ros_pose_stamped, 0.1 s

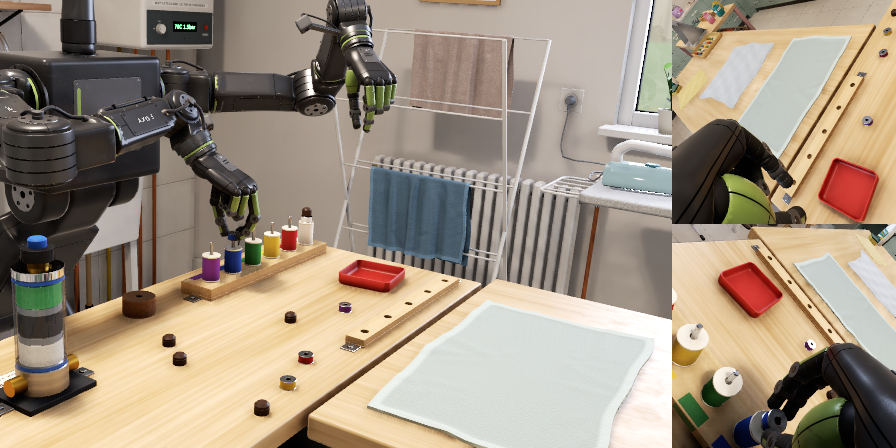R 402 5 99, 0 0 -100, 94 35 0, 14, tips 16 31 125, 24 61 125, 6 60 126, -10 43 56, -22 41 51. L 520 222 282, 0 0 -100, -88 47 0, 8, tips 15 -30 125, 16 -64 126, 6 -43 74, -10 -40 66, -21 -39 59. Base. Camera 1218 -1018 476, -49 83 -26, 85 53 6
right_pose: {position: {x: 0.4017, y: 0.0053, z: 0.0990}, orientation: {x: 0.571, y: 0.821, z: 0.000, w: 0.002}}
right_gripper: {position: 0.0145}
right_thumb: {thumb_x: 0.0162, thumb_y: 0.0312, thumb_z: 0.1247}
right_index: {index_x: 0.0241, index_y: 0.0611, index_z: 0.1250}
right_middle: {middle_x: 0.0061, middle_y: 0.0602, middle_z: 0.1258}
right_ring: {ring_x: -0.0101, ring_y: 0.0432, ring_z: 0.0557}
right_little: {little_x: -0.0218, little_y: 0.0412, little_z: 0.0506}
left_pose: {position: {x: 0.5205, y: 0.2217, z: 0.2824}, orientation: {x: 0.513, y: -0.858, z: 0.000, w: 0.000}}
left_gripper: {position: 0.0083}
left_thumb: {thumb_x: 0.0150, thumb_y: -0.0303, thumb_z: 0.1245}
left_index: {index_x: 0.0156, index_y: -0.0641, index_z: 0.1260}
left_middle: {middle_x: 0.0063, middle_y: -0.0430, middle_z: 0.0737}
left_ring: {ring_x: -0.0101, ring_y: -0.0400, ring_z: 0.0658}
left_little: {little_x: -0.0211, little_y: -0.0392, little_z: 0.0594}
base: {forward: 0.0000, left: 0.0000, turn_left: 0.000}

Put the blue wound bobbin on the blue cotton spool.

right_pose: {position: {x: 0.4018, y: 0.0042, z: 0.0930}, orientation: {x: 0.571, y: 0.821, z: 0.000, w: 0.002}}
right_gripper: {position: 0.0006}
right_thumb: {thumb_x: 0.0163, thumb_y: 0.0444, thumb_z: 0.1207}
right_index: {index_x: 0.0232, index_y: 0.0563, index_z: 0.1240}
right_middle: {middle_x: 0.0060, middle_y: 0.0519, middle_z: 0.1225}
right_ring: {ring_x: -0.0100, ring_y: 0.0428, ring_z: 0.0559}
right_little: {little_x: -0.0213, little_y: 0.0410, little_z: 0.0508}
left_pose: {position: {x: 0.5205, y: 0.2217, z: 0.2823}, orientation: {x: 0.513, y: -0.858, z: 0.000, w: 0.000}}
left_gripper: {position: 0.0085}
left_thumb: {thumb_x: 0.0150, thumb_y: -0.0303, thumb_z: 0.1247}
left_index: {index_x: 0.0153, index_y: -0.0642, index_z: 0.1256}
left_middle: {middle_x: 0.0062, middle_y: -0.0431, middle_z: 0.0739}
left_ring: {ring_x: -0.0102, ring_y: -0.0398, ring_z: 0.0657}
left_little: {little_x: -0.0211, little_y: -0.0392, little_z: 0.0587}
